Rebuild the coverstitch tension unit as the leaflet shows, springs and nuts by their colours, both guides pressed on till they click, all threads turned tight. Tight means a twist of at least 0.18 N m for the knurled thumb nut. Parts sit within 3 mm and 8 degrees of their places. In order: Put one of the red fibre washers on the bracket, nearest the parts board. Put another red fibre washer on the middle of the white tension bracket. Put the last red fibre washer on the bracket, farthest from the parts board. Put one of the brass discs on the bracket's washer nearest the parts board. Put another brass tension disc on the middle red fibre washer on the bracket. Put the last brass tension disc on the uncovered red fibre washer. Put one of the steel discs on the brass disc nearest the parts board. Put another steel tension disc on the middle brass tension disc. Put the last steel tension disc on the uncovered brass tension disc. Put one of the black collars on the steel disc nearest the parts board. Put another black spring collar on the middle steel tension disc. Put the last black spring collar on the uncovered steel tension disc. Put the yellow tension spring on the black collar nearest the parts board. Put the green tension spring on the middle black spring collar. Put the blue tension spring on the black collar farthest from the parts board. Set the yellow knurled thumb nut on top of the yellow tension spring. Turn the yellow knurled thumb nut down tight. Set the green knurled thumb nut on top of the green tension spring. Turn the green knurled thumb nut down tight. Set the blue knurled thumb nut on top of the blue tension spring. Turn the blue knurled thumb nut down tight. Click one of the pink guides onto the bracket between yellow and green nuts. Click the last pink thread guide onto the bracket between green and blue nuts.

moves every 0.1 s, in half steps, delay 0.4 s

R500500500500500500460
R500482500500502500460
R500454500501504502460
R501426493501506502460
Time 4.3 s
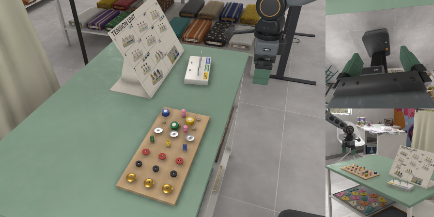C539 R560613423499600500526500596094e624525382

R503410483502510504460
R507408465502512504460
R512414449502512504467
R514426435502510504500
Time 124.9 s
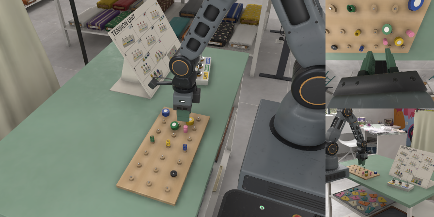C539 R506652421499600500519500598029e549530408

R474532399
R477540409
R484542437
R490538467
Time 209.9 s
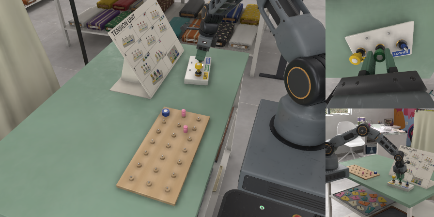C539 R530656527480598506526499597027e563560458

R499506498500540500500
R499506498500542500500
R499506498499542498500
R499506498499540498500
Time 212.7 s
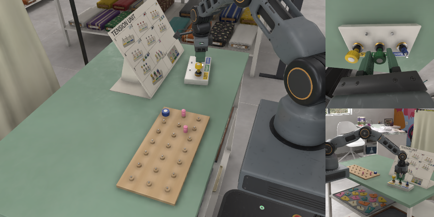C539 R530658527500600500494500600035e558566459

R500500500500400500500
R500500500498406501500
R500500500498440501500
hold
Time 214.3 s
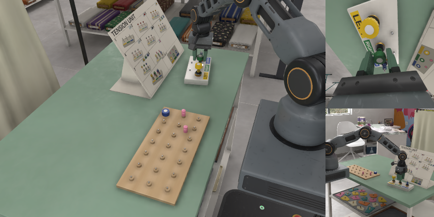C539 R530659527500600500403500525028e558566459

R500500500502582499500
R500500500500604500500
R500500500500608500500
R500500500502608499500
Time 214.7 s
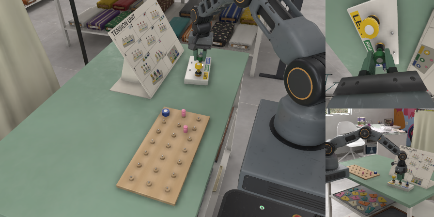C539 R530659527500600500404500527026e558566459

R498500501502608499500
R498500501502608499500
R498500501502608499500
R498500501502608499500
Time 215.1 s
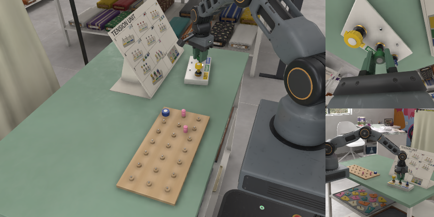C539 R530659527500600500441500581025e558566459

R498500501502608499500
R498500501502608499500
R498500501502608499500
R498500501502608499500
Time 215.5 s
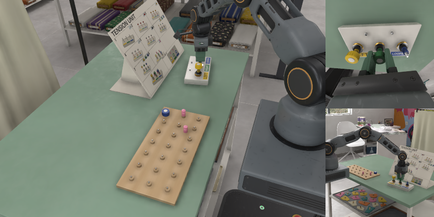C539 R530659527500600500515500599025e558566459

R498500501502608499500
R498500501502608499500
R498500501502610499500
R498500501502610499500
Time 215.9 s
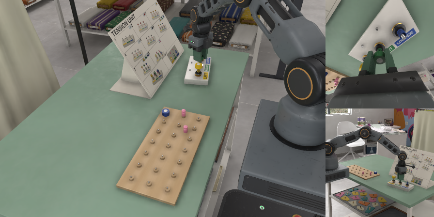C539 R530659527500600500580500560025e558566459

R500500500502608499500
R500500500502608499500
R500500500502608499500
R500500500502608499500
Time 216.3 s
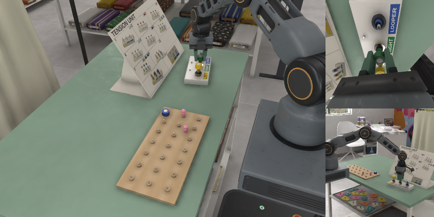C539 R530659527500600500599500487025e558566459

R500500500502608499500
R500500500502608499500
R500500500502608499500
R500500500502608499500
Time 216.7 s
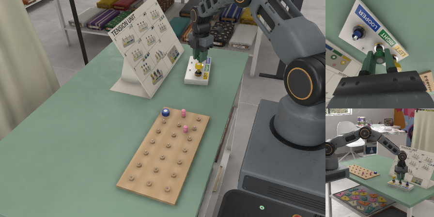C539 R530659527500600500561500421025e558566459

R500500500502608499500
R500500500502608499500
R500500500502602499510
R500500500502566499509
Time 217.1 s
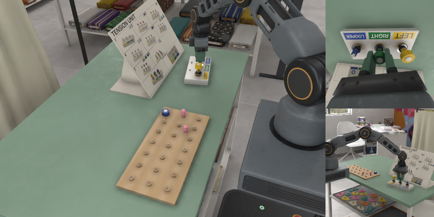C539 R530659527500600500488500401025e558566459

hold
hold
R500500500500500500500
hold
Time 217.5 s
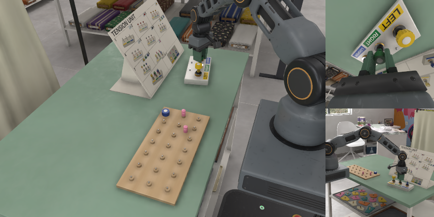C539 R530659527500600500423500436025e558566459

R500500500500492500500
R500498500500454500500
R500498500500412500500
R500500500500388500500
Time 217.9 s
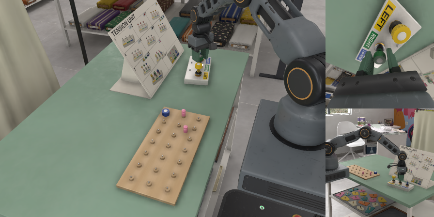C539 R530659527500600500416500446034e558566459

R500500500500384500500
R500500500498384501500
R500500500498384501500
R500502500500384500500
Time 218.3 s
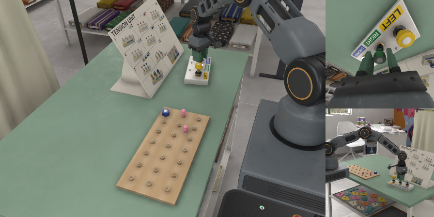C539 R530659527500600500429500429034e558565459

R500500500500384500500
R500498500500384500500
R500500500498384501500
R500500500498384501500
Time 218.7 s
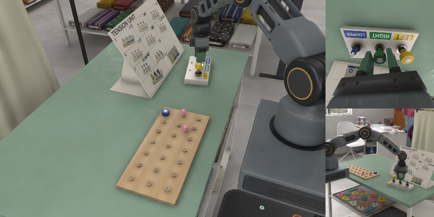C539 R530659527500600500515500401034e558566459

R500500500500384500500
R500500500500384500500
R500500500500384500500
R500500500499386498500
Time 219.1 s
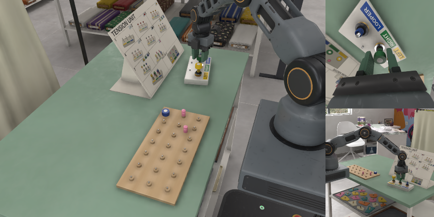C539 R530659527500600500584500445034e558565459

R500500500500386500500
R500500500498384501500
R500500500498384501500
R500500500500384500500
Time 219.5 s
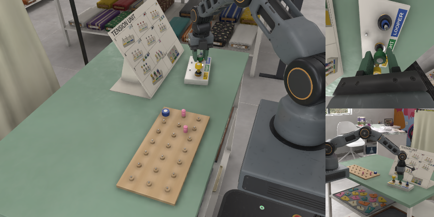C539 R530659527500600500597500525034e558566459

R500500500500384500500
R500498500500384500500
R500500500500384500500
R500500500500384500500
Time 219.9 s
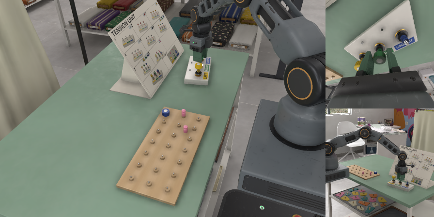C539 R530659527500600500547500588034e558566459

R500500500498384501500
R500500500498384501500
R500500500500384500500
R500500500500386500500
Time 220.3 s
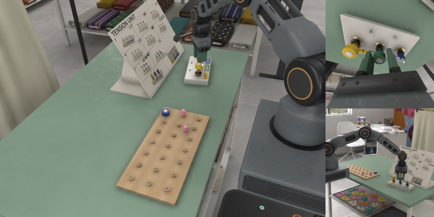C539 R530659527500600500466500594034e558565459

R500500500500392500500
R500500500500430500500
R500498500500472500500
hold
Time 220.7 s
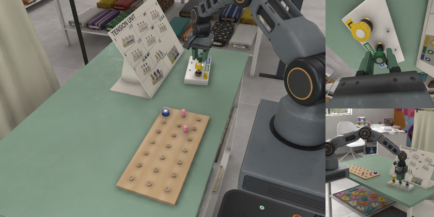C539 R530659527500600500407500538034e558566459

R500500500
R500500500500502500488
hold
hold
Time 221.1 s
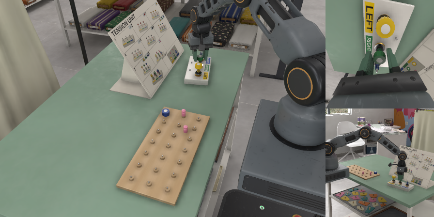C539 R530659527500600500401500487034e558566459

hold
hold
hold
R500500500500508500500
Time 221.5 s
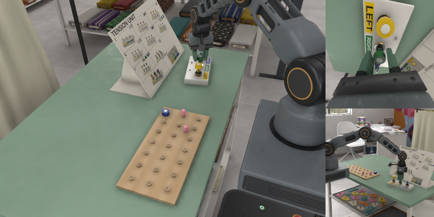C539 R530659527500600500401500487034e558566459

R500500500500546500500
R500500500500588500500
R500500500500610500500
R500500500502616499500
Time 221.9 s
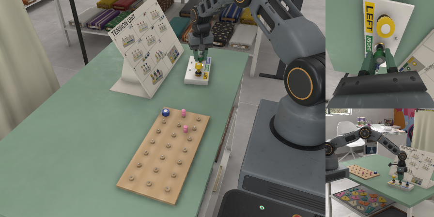C539 R530659527500600500401500487027e558566459

R500500500502616499500
R500500500502616499500
R500500500500616500500
R498500501500616500500
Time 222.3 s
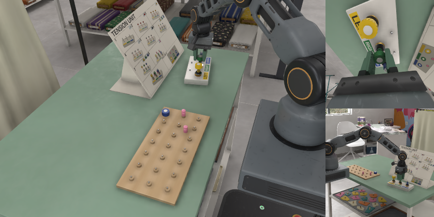C539 R530659527500600500408500538027e558566459

R498500501502616499500
R498500501502616499500
R498500501502616499500
R498500501502616499500
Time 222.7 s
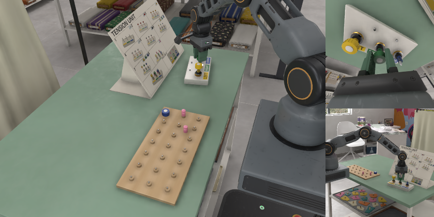C539 R530659527500600500466500594027e558566459

R498500501502616499500
R498500501502616499500
R498500501502616499500
R498500501502616499500
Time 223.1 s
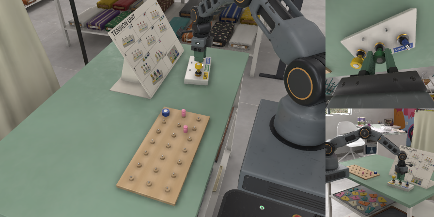C539 R530659527500600500547500588027e558566459

R500500500502616499500
R500500500502616499500
R500500500502616499500
R500500500502616499500
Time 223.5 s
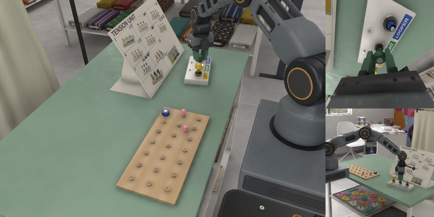C539 R530659527500600500597500524027e558566459

R500500500502616499500
R500500500502616499500
R500500500500616500500
R500500500500616500500
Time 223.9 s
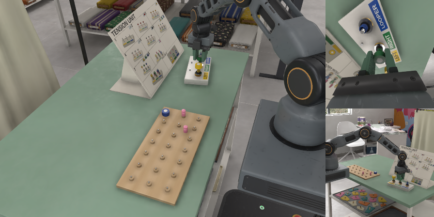C539 R530659527500600500583500444027e558566459

R500500500502616499500
R500500500502616499500
R500500500502616499500
R500500500502608499510
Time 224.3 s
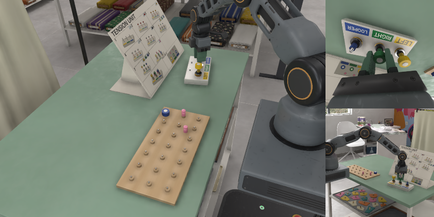C539 R530659527500600500515500401027e558566459

R500500500502570499508
hold
R500500500500504500500
hold
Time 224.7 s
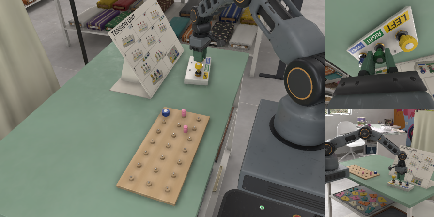C539 R530659527500600500445500416027e558566459

hold
R500500500502492499500
R500500500500454500500
R500500500500412500500
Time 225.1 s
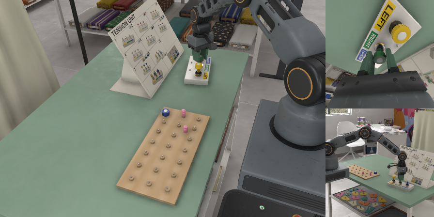C539 R530659527500600500416500446035e558566459

R500500500500388500500
R500500500500384500500
R500500500498384501500
R500500500498384501500
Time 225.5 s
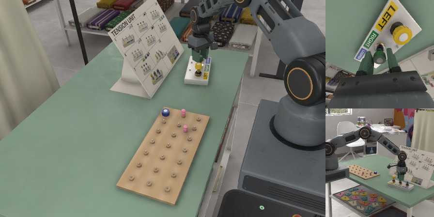C539 R530659527500600500424500435035e558566459

R500500500500384500500
R500500500500384500500
R500500500498384501500
R500500500498386501500
